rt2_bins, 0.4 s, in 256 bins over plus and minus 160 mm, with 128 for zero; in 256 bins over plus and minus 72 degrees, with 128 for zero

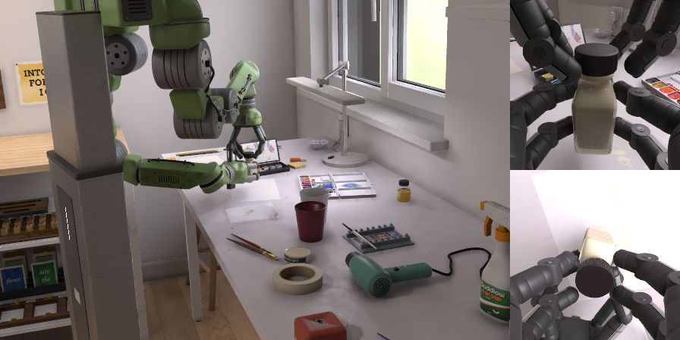R 469 211 125, 0 -1 -100, 78 -63 1, 31, tips 18 -24 147, 18 24 147, -18 24 147, -18 -24 147. L 459 203 75, 81 56 -17, 57 -82 0, 27, tips 19 21 146, 18 -22 146, -18 -23 146, -18 22 146. Base. Camera -527 -1574 649, 48 84 -27, 86 -51 -5

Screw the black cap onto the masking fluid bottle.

0 128 129 128 129 128 129 200 128 132 128 128 126 128 128 125 128 128 130 128 128 128 128 128 128 128 230 128 128 128 128 128 128 128 128 128 128 128 128 128 128 128
